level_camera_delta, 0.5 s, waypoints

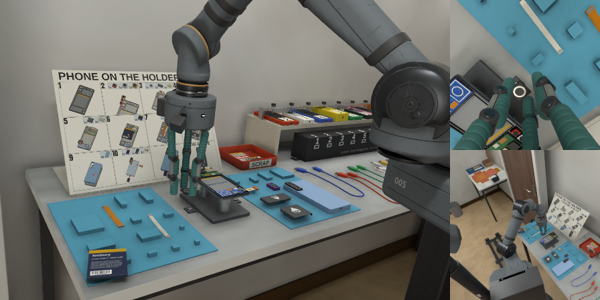R -57 330 765, -2 100 1, -83 -1 -55, 29. Base. Camera 390, 3 30 95, 100 -10 0

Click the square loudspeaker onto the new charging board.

R565476483500499499498 B500500500
